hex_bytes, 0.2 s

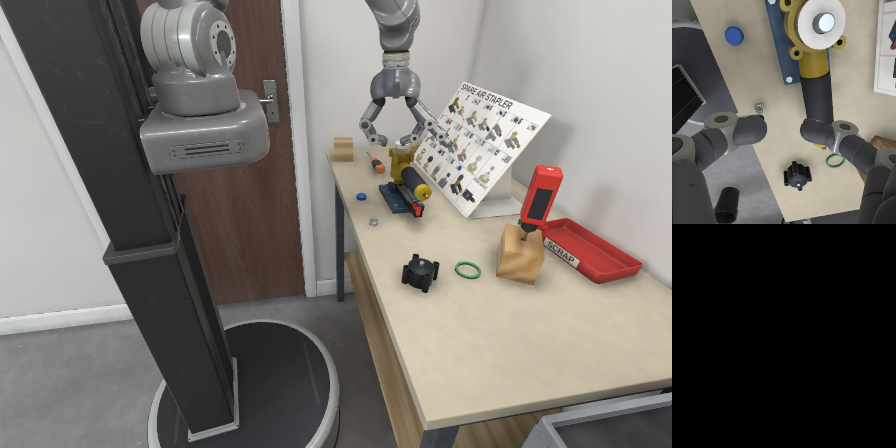R 140 286 804, 5 100 -3, 99 -5 -12, 28, tips 0 -27 158, 30 124 158, 0 25 160, -30 123 158. Base. Camera 1295, -1 54 84, 100 1 0

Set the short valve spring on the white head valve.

7447B289780C8089F0CFA800800800800800800800800800800800800800800800
